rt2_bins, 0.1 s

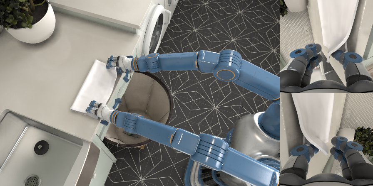R 835 -111 962, 91 18 -37, 36 7 93, 18, tips 0 -21 116, 15 20 117, -15 20 118. L 818 128 961, 92 -7 -38, -38 3 -93, 19, tips 0 22 116, 14 -20 117, -15 -20 117. Camera 467 377 1898, 19 -39 -90, -93 -36 -4

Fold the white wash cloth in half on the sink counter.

0 128 128 128 128 128 128 211 128 128 128 128 128 128 128 128 128 128 129 129 128 128 128 212 128 128 128 128 128 128 128 128 128
